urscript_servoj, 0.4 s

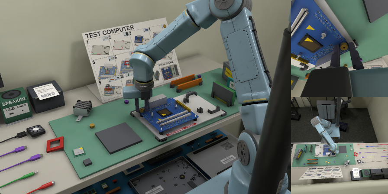R joints 25 36 48 113 -51 55 -124, 509 82 54, 0 0 -100, 45 89 0, 22. Torso joints 464. Base. Camera -257 564 625, 73 -46 -50, -55 -84 -2
servoj([0.4334, 0.6198, 0.8443, 1.9731, -0.8885, 0.9679, -2.1706])
rq_move(178)
set_torso([0.464])
set_base([0.000, 0.000, 0.0000])

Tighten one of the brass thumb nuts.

servoj([0.4747, 0.6614, 0.9170, 1.9565, -0.9635, 1.0159, -2.5619])
rq_move(213)
